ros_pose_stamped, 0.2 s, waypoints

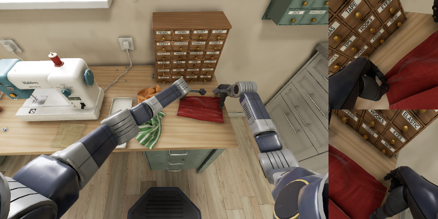R 628 -313 255, 0 0 -100, 100 2 0, 61, tips 15 -5 125, 15 97 126, 6 44 74, -10 40 66, -21 39 59. L 645 -103 241, 1 -1 -100, -99 14 -1, 0, tips 16 -39 123, 17 -54 124, 7 -45 63, -10 -43 56, -22 -42 51. Base. Head 0 55. Camera 106 -2 904, 57 0 -82, 0 -100 0
right_pose: {position: {x: 0.6279, y: -0.3132, z: 0.2547}, orientation: {x: -0.699, y: -0.715, z: 0.000, w: 0.001}}
right_gripper: {position: 0.0608}
right_thumb: {thumb_x: 0.0148, thumb_y: -0.0051, thumb_z: 0.1249}
right_index: {index_x: 0.0151, index_y: 0.0975, index_z: 0.1259}
right_middle: {middle_x: 0.0059, middle_y: 0.0439, middle_z: 0.0742}
right_ring: {ring_x: -0.0098, ring_y: 0.0402, ring_z: 0.0657}
right_little: {little_x: -0.0212, little_y: 0.0390, little_z: 0.0593}
left_pose: {position: {x: 0.6446, y: -0.1030, z: 0.2406}, orientation: {x: -0.655, y: 0.756, z: -0.005, w: 0.000}}
left_gripper: {position: 0.0000}
left_thumb: {thumb_x: 0.0156, thumb_y: -0.0394, thumb_z: 0.1229}
left_index: {index_x: 0.0165, index_y: -0.0539, index_z: 0.1238}
left_middle: {middle_x: 0.0068, middle_y: -0.0447, middle_z: 0.0631}
left_ring: {ring_x: -0.0098, ring_y: -0.0435, ring_z: 0.0557}
left_little: {little_x: -0.0220, little_y: -0.0420, little_z: 0.0508}
base: {forward: 0.0000, left: 0.0000, turn_left: 0.000}
head: {pan: 0.001, tilt: 0.961}

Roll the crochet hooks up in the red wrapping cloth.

right_pose: {position: {x: 0.6242, y: -0.3142, z: 0.2546}, orientation: {x: -0.705, y: -0.709, z: 0.002, w: -0.001}}
right_gripper: {position: 0.0477}
right_thumb: {thumb_x: 0.0148, thumb_y: 0.0049, thumb_z: 0.1242}
right_index: {index_x: 0.0151, index_y: 0.0878, index_z: 0.1252}
right_ring: {ring_x: -0.0098, ring_y: 0.0407, ring_z: 0.0658}
right_little: {little_x: -0.0211, little_y: 0.0390, little_z: 0.0592}
left_pose: {position: {x: 0.6448, y: -0.1028, z: 0.2395}, orientation: {x: -0.655, y: 0.756, z: -0.005, w: 0.000}}
left_thumb: {thumb_x: 0.0169, thumb_y: -0.0524, thumb_z: 0.1179}
left_index: {index_x: 0.0184, index_y: -0.0419, index_z: 0.1189}
left_middle: {middle_x: 0.0068, middle_y: -0.0448, middle_z: 0.0631}
left_ring: {ring_x: -0.0099, ring_y: -0.0437, ring_z: 0.0554}
left_little: {little_x: -0.0217, little_y: -0.0420, little_z: 0.0509}
base: {forward: -0.0001, left: 0.0001, turn_left: 0.000}
